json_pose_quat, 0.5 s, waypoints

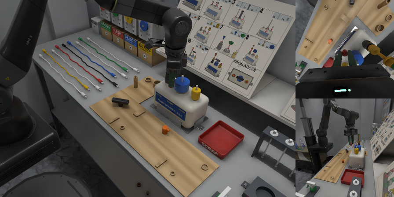R 551 -325 969, 0 1 -100, 78 62 0, 19. Base. Camera -50 -762 1510, 56 52 -65, 69 -73 1
{"arm": {"position": [0.551, -0.325, 0.969], "rotation": [0.002, -0.434, -0.901, -0.002], "gripper": 0.019}, "base": [0.000, 0.000, 0.000]}

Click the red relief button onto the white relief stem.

{"arm": {"position": [0.603, -0.403, 1.012], "rotation": [0.001, -0.472, -0.882, -0.002], "gripper": 0.013}}
